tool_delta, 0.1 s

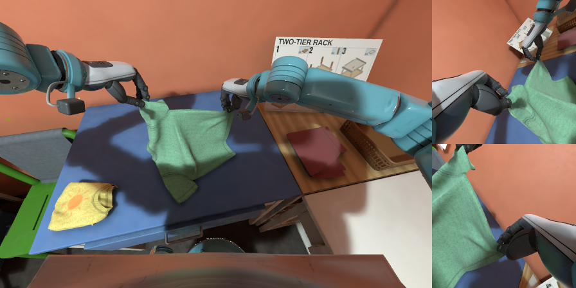R 40 346 382, -12 98 17, -55 -21 81, 0, tips 15 44 122, 22 53 125, 5 52 124. L -193 266 317, 10 98 18, -49 21 -85, 0, tips 19 -47 121, 21 -58 126, 4 -48 122. Base. Head 0 55. Camera 1314, 0 82 57, 100 0 0

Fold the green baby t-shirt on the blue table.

R500500500t504528485i497479489m500491496 L500500500500500500501t501476487i498526488m500505497 B500500500 E500500
